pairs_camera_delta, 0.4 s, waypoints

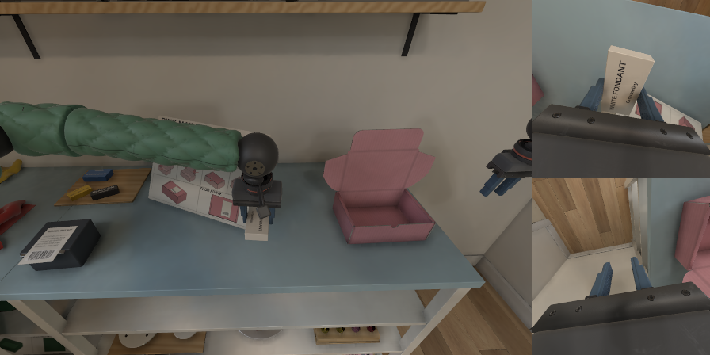R 641 38 665, 0 73 69, -100 4 -5, 34. L -21 106 612, -1 72 69, -100 -5 3, 56. Base. Head -2 35. Camera 565, 0 -81 -58

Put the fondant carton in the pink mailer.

R: position x=+0 y=+0 z=+0 rotation rx=+0.1 ry=+0.0 rz=+0.0 | L: position x=+152 y=-20 z=+33 rotation rx=+0.1 ry=-2.1 rz=-2.2 grip=-10 | base forward=+0 left=+0 turn_left=+0.0
